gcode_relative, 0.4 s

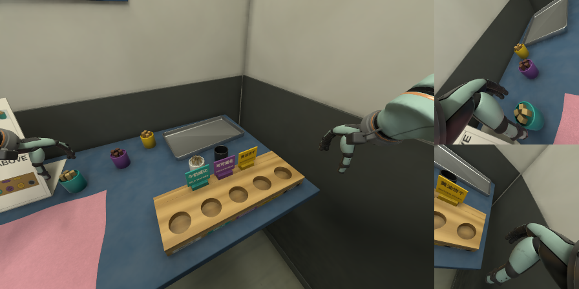R 575 -262 141, 0 0 -100, 100 0 0, 70, tips 12 -2 104, 18 80 105, 4 81 106. L 559 486 100, 0 0 -100, -100 -1 0, 70, tips 13 2 104, 18 -80 105, 4 -80 105. Base. Camera 264 6 412, 79 6 -61, 6 -100 -2

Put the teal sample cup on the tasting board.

T1 G91 G1 X0.0 Y0.0 Z0.0 A0.0 B0.0 C0.0 S70.2
T2 G91 G1 X0.7 Y-1.5 Z-4.7 A0.0 B0.0 C0.0 S67.8
T2 M100 (thumb) 0.0 -2.4 0.0
T2 M100 (index) 0.0 1.5 0.2
T2 M100 (middle) 0.0 2.6 0.0
